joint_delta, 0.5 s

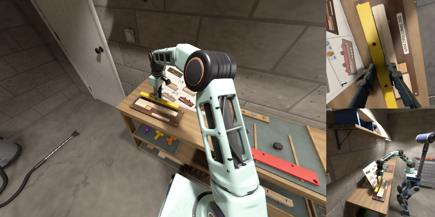R joints -37 48 16 65 -13 69 143, 468 445 95, 0 0 -100, -100 1 0, 29. Torso joints 324. Base. Camera -10 170 607, 59 30 -75, 45 -89 0

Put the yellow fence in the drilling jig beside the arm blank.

R517509513507508487490490 B500500500
